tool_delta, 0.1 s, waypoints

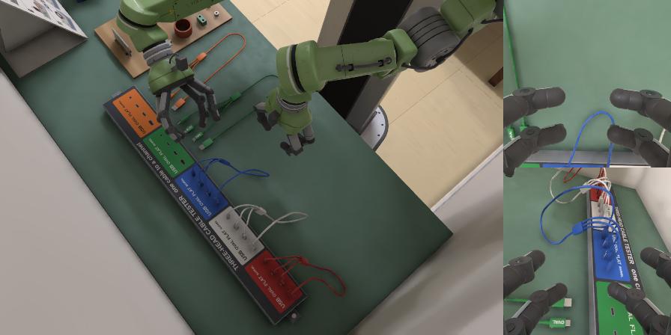R -68 875 429, 46 45 -76, -75 -26 -61, 87, tips 18 -46 147, 18 57 147, -18 28 146, -18 -28 146. L 119 873 416, 0 100 0, 63 1 -77, 36, tips 18 26 131, 18 -26 131, -18 -26 130, -18 26 131. Base. Camera 980, 6 93 36, 100 -6 0

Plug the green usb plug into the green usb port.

R501500502501501501499t500500500i500500500m500500501r500500500 L500502500500500502499t500500500i500500501m500500500r500500500 B498492500
